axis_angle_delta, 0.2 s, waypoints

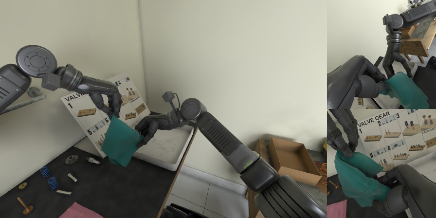R 553 174 154, -54 58 -61, 75 65 -5, 27, tips 15 24 125, 21 66 125, 4 66 125, -13 66 122, -28 91 109. L 544 234 263, 11 -14 -98, -62 77 -18, 0, tips 15 -43 124, 22 -52 126, 3 -48 126, -13 -47 122, -27 -49 110. Base. Head 9 20. Camera 166 16 501, 87 14 -48, 15 -99 -2

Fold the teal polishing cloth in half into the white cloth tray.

right position: 0.0 0.0 0.0; gripper: 1.8; thumb: 0.0 0.5 0.0; index: 0.0 -0.5 0.0; middle: 0.0 -0.5 0.0; ring: 0.0 -0.6 0.0; little: 0.0 0.0 0.0
left position: 0.0 0.0 0.0; thumb: 0.6 -4.4 -2.9; index: -0.4 2.8 -1.5; middle: 0.2 1.5 -0.8; ring: 0.0 0.0 0.0; little: 0.0 0.0 0.0
base: 0.0 0.0 0.0
